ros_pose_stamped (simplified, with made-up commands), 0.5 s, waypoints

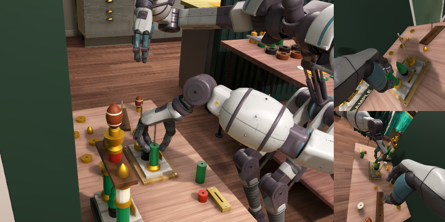R 654 -182 296, 0 0 -100, 58 82 0, 47, tips 21 24 153, 34 91 155, 9 92 155. L 738 148 112, 0 -4 -100, -86 51 -2, 22, tips 22 -35 153, 34 -76 155, 9 -79 154. Base. Camera 1096 944 698, -39 -79 -47, -91 41 6
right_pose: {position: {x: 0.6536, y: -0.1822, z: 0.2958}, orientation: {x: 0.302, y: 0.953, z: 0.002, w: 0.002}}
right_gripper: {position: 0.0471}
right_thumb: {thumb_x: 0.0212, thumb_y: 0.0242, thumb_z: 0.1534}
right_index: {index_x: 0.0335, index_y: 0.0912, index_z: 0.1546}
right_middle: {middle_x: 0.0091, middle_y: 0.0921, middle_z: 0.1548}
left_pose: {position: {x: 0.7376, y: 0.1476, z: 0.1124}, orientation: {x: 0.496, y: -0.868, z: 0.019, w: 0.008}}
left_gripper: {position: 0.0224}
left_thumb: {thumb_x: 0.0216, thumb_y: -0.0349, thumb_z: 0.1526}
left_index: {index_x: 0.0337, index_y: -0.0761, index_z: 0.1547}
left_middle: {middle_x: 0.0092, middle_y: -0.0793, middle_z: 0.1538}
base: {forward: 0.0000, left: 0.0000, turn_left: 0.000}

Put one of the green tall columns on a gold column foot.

right_pose: {position: {x: 0.6537, y: -0.1823, z: 0.2957}, orientation: {x: 0.309, y: 0.951, z: 0.001, w: 0.003}}
right_gripper: {position: 0.0479}
right_thumb: {thumb_x: 0.0210, thumb_y: 0.0244, thumb_z: 0.1534}
right_index: {index_x: 0.0335, index_y: 0.0906, index_z: 0.1546}
right_middle: {middle_x: 0.0091, middle_y: 0.0915, middle_z: 0.1548}
left_pose: {position: {x: 0.7375, y: 0.1476, z: 0.1154}, orientation: {x: 0.496, y: -0.868, z: 0.018, w: 0.009}}
left_gripper: {position: 0.0274}
left_thumb: {thumb_x: 0.0214, thumb_y: -0.0326, thumb_z: 0.1528}
left_index: {index_x: 0.0338, index_y: -0.0782, index_z: 0.1546}
left_middle: {middle_x: 0.0093, middle_y: -0.0825, middle_z: 0.1540}
base: {forward: 0.0001, left: -0.0001, turn_left: 0.000}
